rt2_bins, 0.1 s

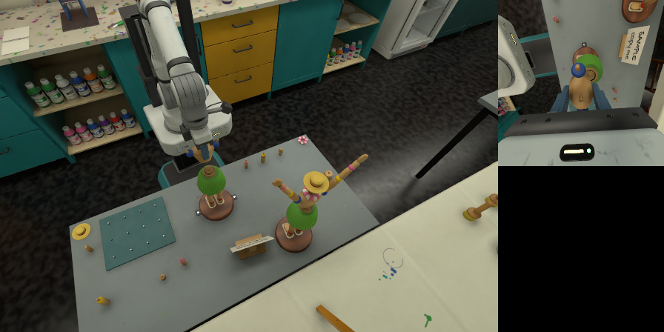R 439 -40 1057, 0 1 -100, 100 -9 0, 42. Base. Camera 924 -171 1662, -49 30 -82, 51 86 1

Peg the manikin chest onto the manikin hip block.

0 133 128 127 127 128 129 181 128 128 128
